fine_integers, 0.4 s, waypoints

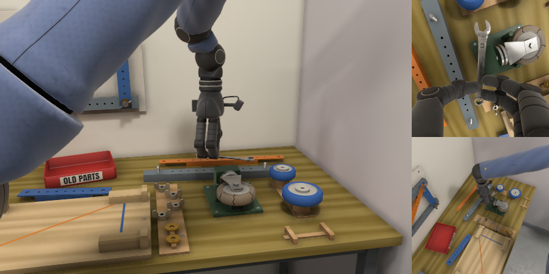R 553 -694 91, -8 3 -100, -85 52 8, 4, tips 0 -15 158, 15 12 160, -15 12 160. Base. Camera -316 -415 434, 91 -28 -30, -30 -96 -2
55346,-69351,9066,15058,-26937,-982,429,0,-1477,15833,1517,1212,16015,-1517,1192,16017,0,0,0

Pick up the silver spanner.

53607,-66064,9026,18745,-24297,-1095,0,0,-683,15341,1517,508,15612,-1517,494,15620,23,56,7
